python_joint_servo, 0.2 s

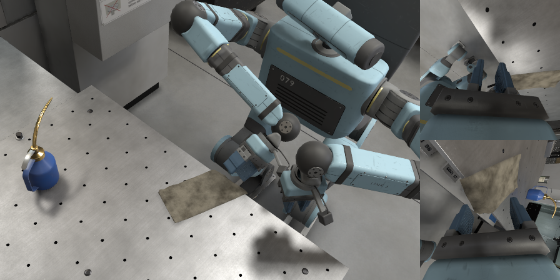R joints 121 4 -108 101 -110 91 26, 577 41 916, 74 -27 -61, 57 -21 79, 72. L joints 116 39 -97 92 111 -99 -78, 602 223 976, 0 0 -100, 74 -67 0, 26. Torso joints 17. Camera 1237 358 1864, -55 -35 -76, -63 77 10
right.servo_j([2.117, 0.062, -1.892, 1.765, -1.916, 1.584, 0.453])
right.gripper.move(0.072)
left.servo_j([2.031, 0.672, -1.695, 1.613, 1.936, -1.723, -1.366])
left.gripper.move(0.026)
torso.move(0.017)

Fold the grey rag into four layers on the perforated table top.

right.servo_j([2.134, 0.001, -1.960, 1.818, -2.029, 1.638, 0.568])
right.gripper.move(0.075)
